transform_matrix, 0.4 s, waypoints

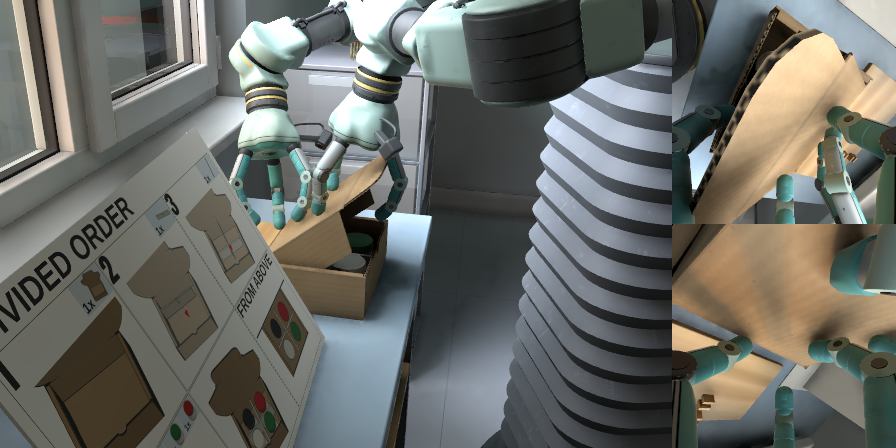R 602 -32 818, -7 53 -84, 9 85 53, 55, tips 0 -40 146, 28 17 145, -28 17 145. L 509 -11 850, 22 -7 -97, 73 68 11, 86, tips 0 50 146, 45 -26 146, -44 -24 146. Base. Camera 608 850 1199, -9 -91 -41, -100 9 2
right matrix: -0.993 0.094 -0.065 0.602 0.045 0.845 0.533 -0.032 0.105 0.526 -0.844 0.818; gripper: 0.055; thumb: 0.000 -0.040 0.146; index: 0.028 0.017 0.145; middle: -0.028 0.017 0.145
left matrix: -0.650 0.728 0.217 0.509 0.733 0.676 -0.071 -0.011 -0.198 0.113 -0.974 0.850; gripper: 0.086; thumb: 0.000 0.050 0.146; index: 0.045 -0.026 0.146; middle: -0.044 -0.024 0.146
base: 0.000 0.000 0.000

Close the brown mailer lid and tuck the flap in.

right matrix: -0.992 0.102 -0.070 0.600 0.048 0.840 0.540 -0.029 0.114 0.532 -0.839 0.816; gripper: 0.068; thumb: 0.000 -0.042 0.147; index: 0.036 0.021 0.147; middle: -0.036 0.021 0.147
left matrix: -0.652 0.728 0.212 0.510 0.733 0.677 -0.067 -0.011 -0.192 0.112 -0.975 0.848; gripper: 0.084; index: 0.043 -0.025 0.147; middle: -0.042 -0.025 0.147
